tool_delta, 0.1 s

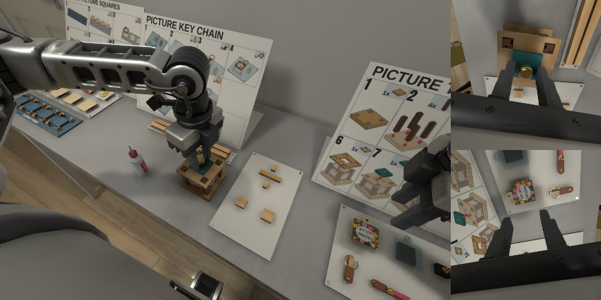R 294 321 139, -1 100 0, -49 0 -87, 40. L -57 367 282, 0 100 -1, 61 1 79, 31. Base. Head 25 50. Camera 462, 0 77 64, 100 0 0

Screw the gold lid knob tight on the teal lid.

R500500500 L500500500500500445500 B500500500 E500500
